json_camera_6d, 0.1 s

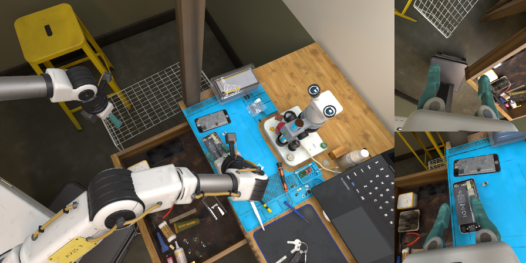R 60 62 791, -37 -32 87, 86 -47 19, 38. L -276 -43 794, -2 35 94, 87 47 -16, 72. Camera 799, 1 -35 -94
{"right": {"position": [0.060, 0.062, 0.791], "rotation": [-0.347, -0.821, -0.454, 0.862, -0.470, 0.190], "gripper": 0.038}, "left": {"position": [-0.276, -0.043, 0.794], "rotation": [0.496, -0.809, 0.314, 0.868, 0.470, -0.162], "gripper": 0.072}}

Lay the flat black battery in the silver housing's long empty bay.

{"right": {"position": [0.060, 0.065, 0.796], "rotation": [-0.348, -0.821, -0.453, 0.862, -0.470, 0.189], "gripper": 0.009}, "left": {"position": [-0.276, -0.043, 0.794], "rotation": [0.496, -0.810, 0.314, 0.868, 0.469, -0.162], "gripper": 0.072}}
